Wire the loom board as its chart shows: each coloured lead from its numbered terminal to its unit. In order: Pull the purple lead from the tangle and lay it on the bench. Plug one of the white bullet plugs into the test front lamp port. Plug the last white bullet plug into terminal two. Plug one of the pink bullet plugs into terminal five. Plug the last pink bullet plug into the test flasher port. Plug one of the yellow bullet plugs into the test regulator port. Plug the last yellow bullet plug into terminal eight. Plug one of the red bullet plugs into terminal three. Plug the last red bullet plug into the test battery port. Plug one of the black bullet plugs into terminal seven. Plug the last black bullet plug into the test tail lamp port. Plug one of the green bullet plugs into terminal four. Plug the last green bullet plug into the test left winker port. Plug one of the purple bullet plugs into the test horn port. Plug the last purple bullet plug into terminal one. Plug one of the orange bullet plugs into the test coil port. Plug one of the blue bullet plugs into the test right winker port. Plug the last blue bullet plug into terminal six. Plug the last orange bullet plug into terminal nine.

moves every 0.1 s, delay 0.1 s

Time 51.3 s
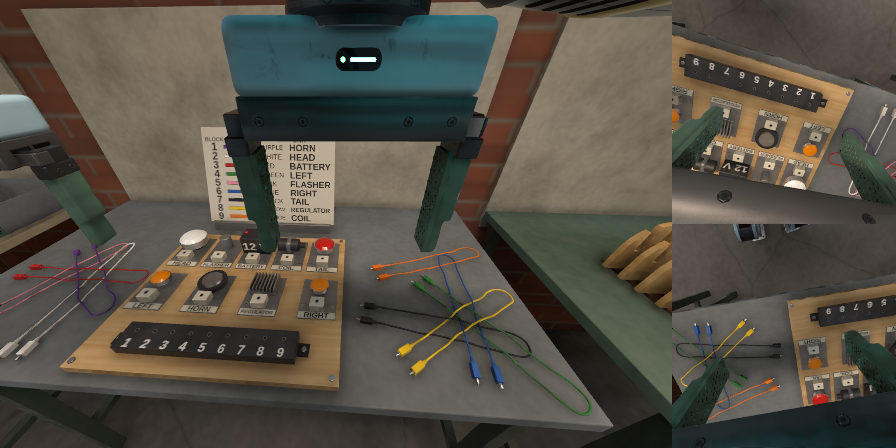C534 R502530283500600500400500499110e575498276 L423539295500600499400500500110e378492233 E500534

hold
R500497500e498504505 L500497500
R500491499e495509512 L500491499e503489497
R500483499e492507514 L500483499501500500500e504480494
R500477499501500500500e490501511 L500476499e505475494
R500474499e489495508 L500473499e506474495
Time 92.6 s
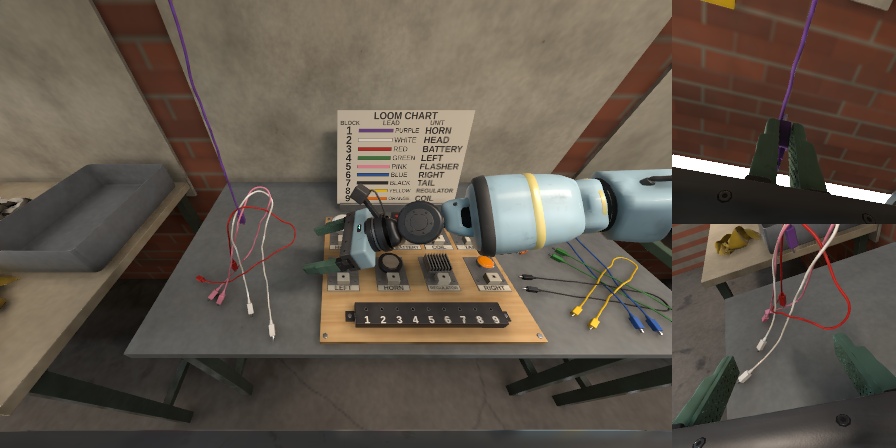C544 R483593322412544516518501598090e599536291 L454438331500492600400500500011e397494270 E500545

R471513509503512506500
R481507506502508504500
R491503503502504502500
hold
hold
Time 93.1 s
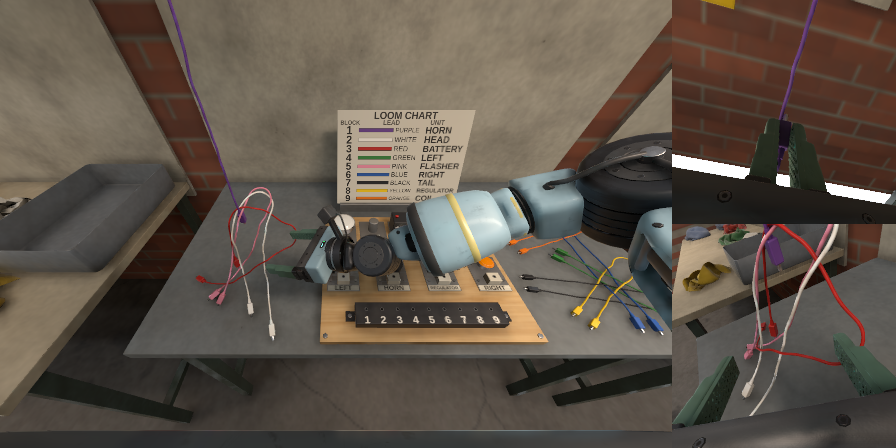C544 R469598325412534533535500593090e582538297 L454437331500492600400500500011e397494270 E500545

hold
hold
hold
hold
hold
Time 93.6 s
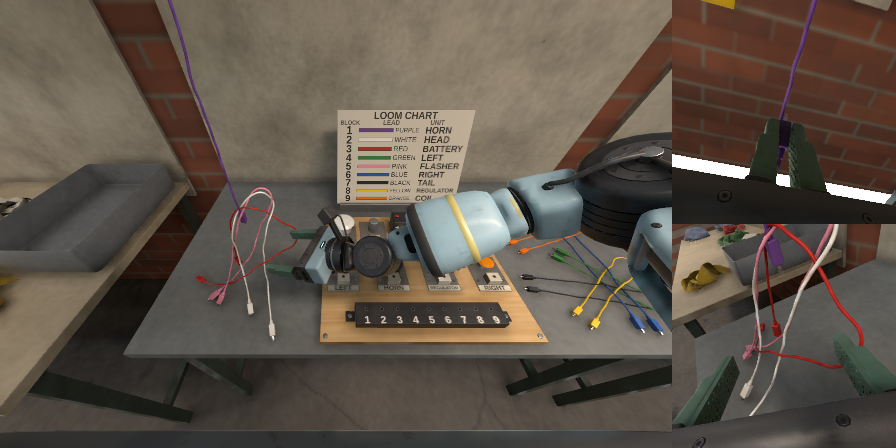C544 R469598325412534534536500593090e582538297 L454438331500492600400500500011e397494270 E500545

hold
hold
hold
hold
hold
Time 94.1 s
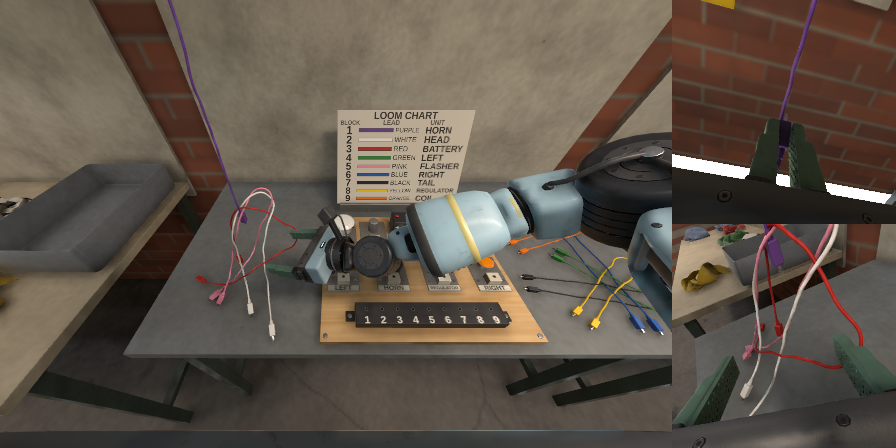C544 R469598325412534534536500593090e582538297 L454438331500492600400500500011e397494270 E500545

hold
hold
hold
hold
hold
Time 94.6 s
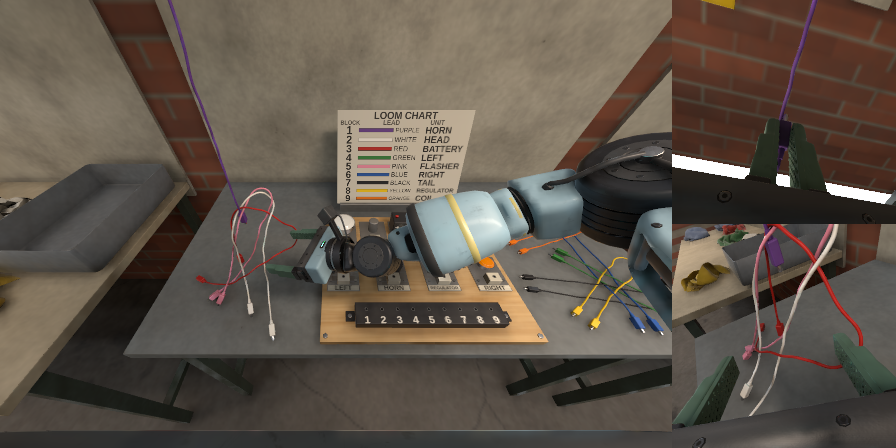C544 R469598325412534534536500593090e582538297 L454438331500492600400500500011e397494270 E500545

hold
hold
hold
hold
R489503503
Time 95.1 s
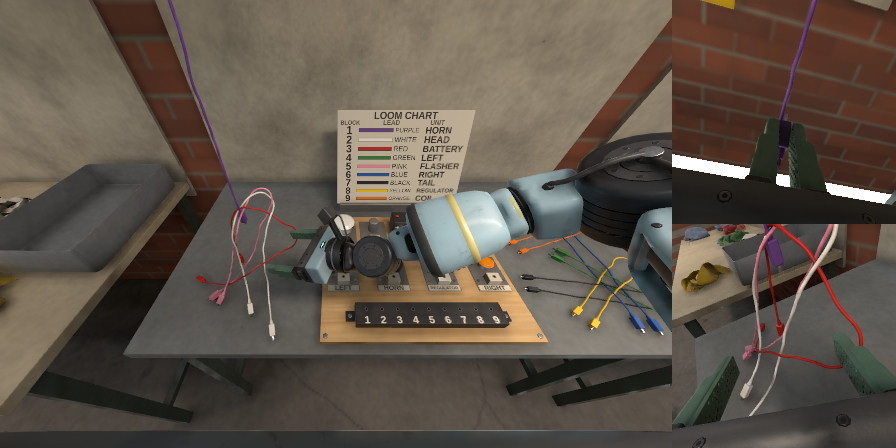C544 R469598325412534534536500593090e582538297 L454438331500492600400500500011e397494270 E500545

R477505506
R466507508
R461507509
R458508509e458506503
R459508510
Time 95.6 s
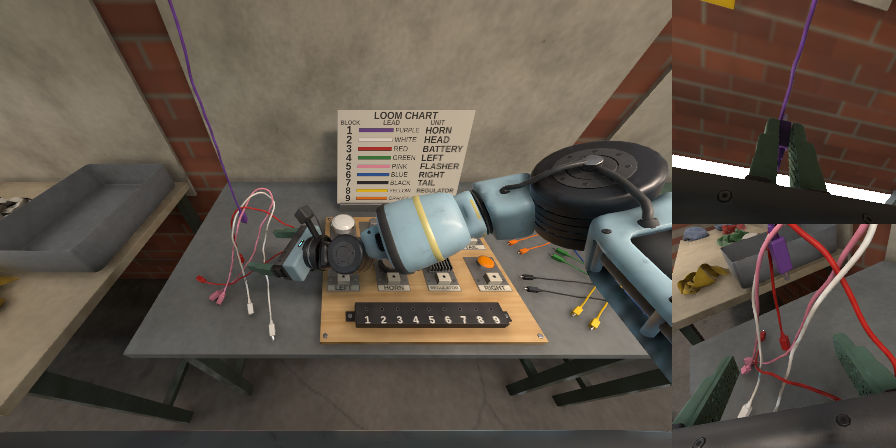C544 R456601329412534533535500594090e570542300 L454438331500492600400500500011e397494270 E500545

R466507508
R475505506
R487502504
hold
R500500500
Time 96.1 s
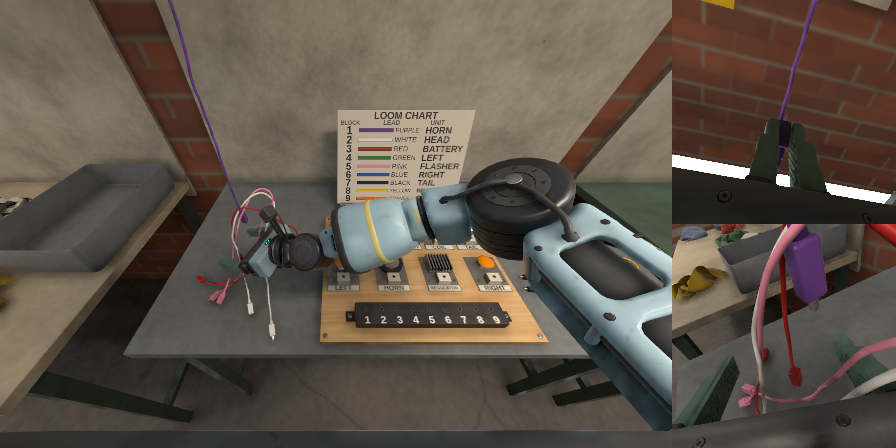C544 R440604333412534533535500594090e554546300 L454438331500492600400500500011e397494270 E500545

R500500500500500500460
R500500500500500500460
R500500500500500500460
R500500500500500500460
R500500500500500500460
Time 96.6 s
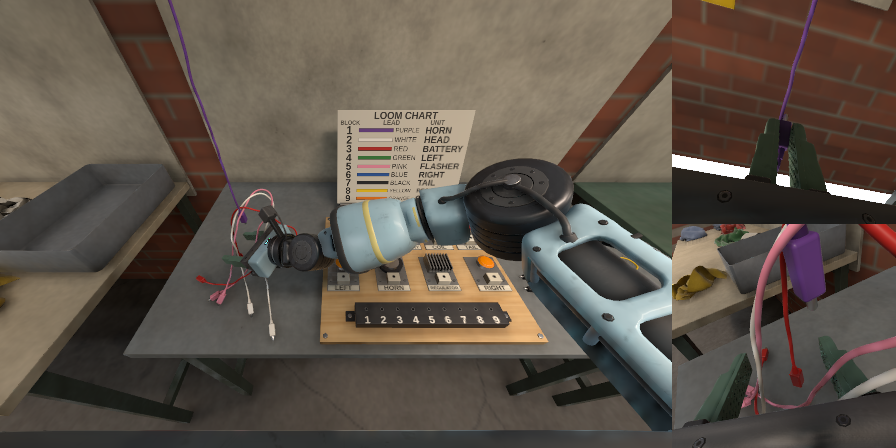C544 R440604333412534533536500593057e554546300 L454438331500492600400500500011e397494270 E500545

R500500500500500500490
R500500500500500500490
R500500500500500500490
R500500500500500500490
R500500500500500500490
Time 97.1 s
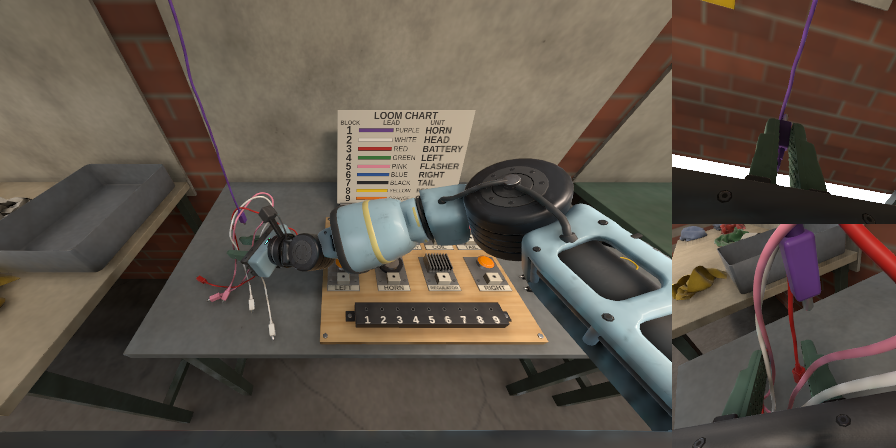C544 R440604333412534533536500593033e554546300 L454438331500492600400500500011e397494270 E500545

R500500500500500500490
R500500500500500500490
R500500500500500500490
R500500500500500500492
R500500500500500500493
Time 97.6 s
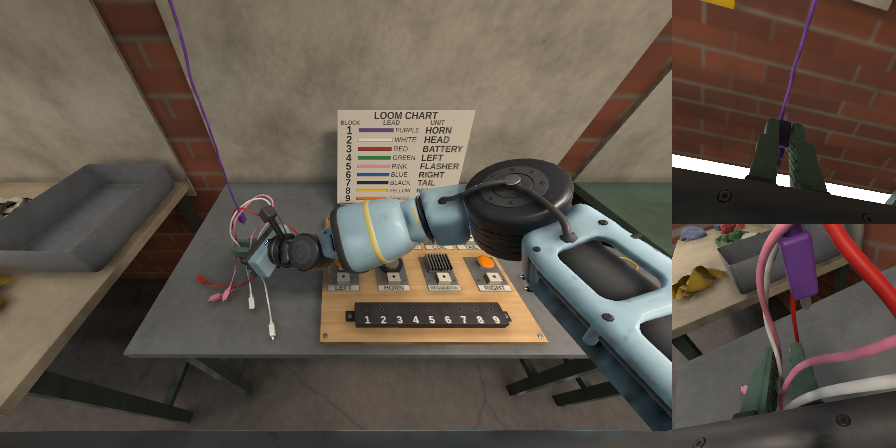C544 R440604333412534533536500593013e554546300 L454438331500492600400500500011e397494270 E500545

hold
hold
hold
hold
hold
